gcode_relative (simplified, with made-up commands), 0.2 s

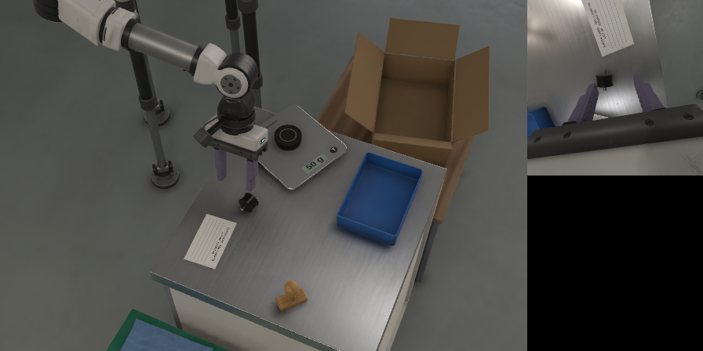R 778 -5 800, 29 -13 -95, -66 -74 -10, 55. Camera 1574 -100 1885, -58 11 -80, 23 97 -4

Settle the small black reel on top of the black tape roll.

G91 G1 X9.7 Y13.1 Z-16.2 A2.6 B-1.0 C-6.3 S55.3
